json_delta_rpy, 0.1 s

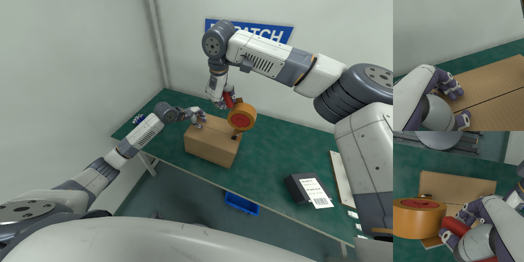R 572 -29 345, 53 -51 -68, -49 47 -73, 6, tips 39 40 118, 24 70 125, 7 52 116, -14 26 90, -17 23 77. L 587 74 170, 4 -50 -87, -95 24 -18, 27, tips 17 -29 123, 21 -72 125, 4 -71 125, -13 -97 122, -27 -88 109. Base. Camera 124 14 664, 63 12 -77, 19 -98 0

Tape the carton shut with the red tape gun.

{"right": {"position": {"x": 3.0, "y": 12.5, "z": -0.6}, "rotation": {"roll": -0.7, "pitch": 0.3, "yaw": -0.1}, "grip": 0.00}, "left": {"position": {"x": -0.1, "y": 0.0, "z": 5.7}, "grip": 0.36}}
